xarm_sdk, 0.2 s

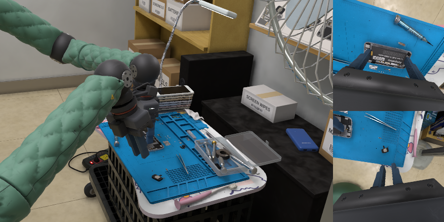R 712 -174 105, 33 4 -94, 65 -74 20, 18. L 735 54 35, 0 0 -100, -34 94 0, 91. Base. Camera 645 -1005 618, 14 89 -43, 99 -12 6
right.set_servo_cartesian([711.9, -173.8, 105.0, 168.2, -15.7, 44.4])
right.set_gripper_position(137)
left.set_servo_cartesian([735.2, 53.5, 35.3, -179.9, 0.3, -160.2])
left.set_gripper_position(705)
base.move(0.0, 0.0, 0.0)

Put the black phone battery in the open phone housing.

right.set_servo_cartesian([711.9, -173.7, 105.0, 168.2, -15.6, 44.4])
left.set_servo_cartesian([734.9, 55.1, 29.9, -179.7, -0.2, -160.7])
left.set_gripper_position(660)
